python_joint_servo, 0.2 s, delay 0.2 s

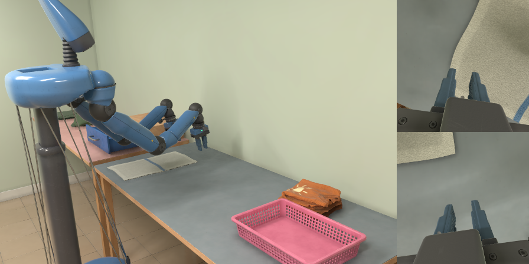R joints -14 43 76 0 -110 -78, 667 -67 114, 16 4 -99, 99 4 16, 28. L joints 1 37 86 9 -114 -75, 649 193 106, 16 -14 -98, -97 -21 -13, 24. Torso joints 586. Base. Camera -452 -1856 759, 51 82 -25, 84 -54 -6
right.servo_j([-0.249, 0.753, 1.334, -0.002, -1.927, -1.368])
right.gripper.move(0.028)
left.servo_j([0.019, 0.644, 1.505, 0.162, -1.985, -1.306])
left.gripper.move(0.024)
torso.move(0.586)
base.move(0.000, 0.000, 0.000)

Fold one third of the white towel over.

right.servo_j([-0.347, 0.837, 1.097, -0.007, -1.860, -1.254])
right.gripper.move(0.025)
left.servo_j([0.067, 0.699, 1.348, 0.088, -1.972, -1.496])
